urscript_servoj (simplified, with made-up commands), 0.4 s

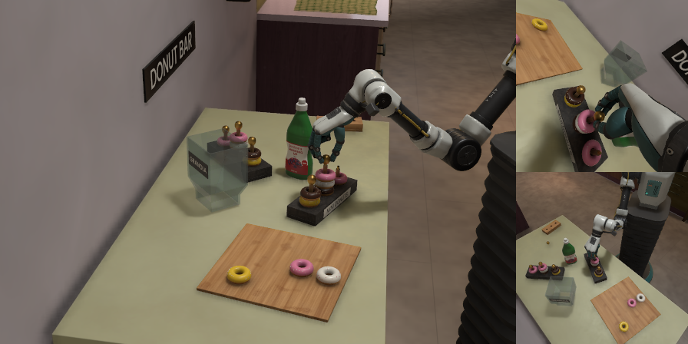R joints 32 -3 99 -8 -93 6, 567 -228 143, 2 0 -100, 99 -14 2, 16, tips 14 31 125, 24 61 126, 6 61 125, -10 43 56, -22 42 51. Torso joints 451. Base. Camera 1187 1349 935, -24 -86 -45, -97 26 1
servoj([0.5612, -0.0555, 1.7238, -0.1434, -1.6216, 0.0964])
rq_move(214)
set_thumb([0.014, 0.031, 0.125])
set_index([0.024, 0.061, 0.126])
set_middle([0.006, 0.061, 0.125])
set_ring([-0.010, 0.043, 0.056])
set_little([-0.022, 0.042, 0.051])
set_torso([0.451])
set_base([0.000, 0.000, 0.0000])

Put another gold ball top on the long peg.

servoj([0.5531, -0.0567, 1.7230, -0.1446, -1.6129, 0.0969])
rq_move(209)
set_thumb([0.014, 0.028, 0.125])
set_index([0.024, 0.063, 0.126])
set_middle([0.006, 0.063, 0.125])
set_ring([-0.011, 0.043, 0.056])
